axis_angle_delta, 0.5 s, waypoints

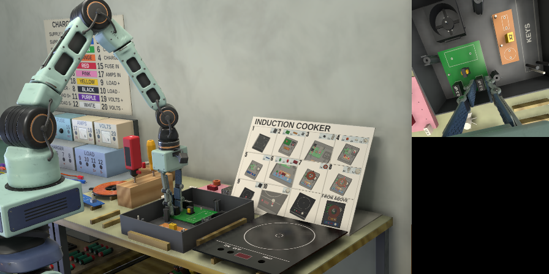R 437 -77 36, 0 0 -100, -100 0 0, 26. Base. Camera -723 -1324 613, 71 67 -21, 67 -74 -7

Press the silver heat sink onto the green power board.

position: 3.4 -0.4 5.4; rotation: 0.41 0.66 0.63 0.5; gripper: 2.5
base: 0.0 0.0 0.0
